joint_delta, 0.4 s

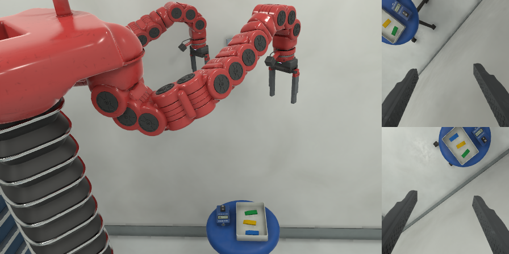R joints 52 37 -26 4 18 -39 7, 660 -267 1187, 0 0 -100, 0 100 0, 80. L joints 51 37 -32 4 20 -38 20, 655 170 1156, 0 0 -100, 0 100 0, 80. Torso joints 781. Camera -205 -924 1705, 50 71 -50, 78 -62 -10

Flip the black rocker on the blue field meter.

R503499497499498502500500 L501499498499496502500500 T454
